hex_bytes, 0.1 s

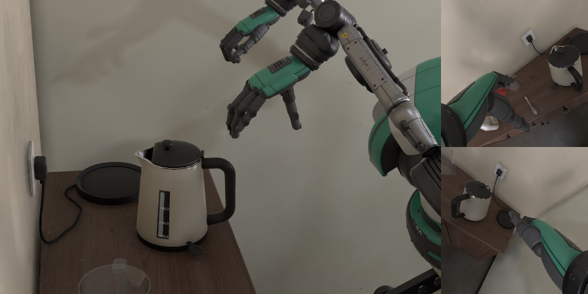R 95 584 1600, 0 100 -5, -97 -2 -23, 0, tips 65 96 79, 23 80 105, 5 85 111, -14 79 106, -31 68 91. L 102 537 1158, 0 100 0, 98 0 20, 96, tips 15 12 123, 21 -106 124, 4 -106 125, -13 -107 122, -28 -104 102. Camera 893, 2 45 89, 100 -4 0

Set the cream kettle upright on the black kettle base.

87B8CD8547AE91275FFFF800800800800800800800800800800800800800800800800800800800800800000800800800800800800800800800800800800800800800
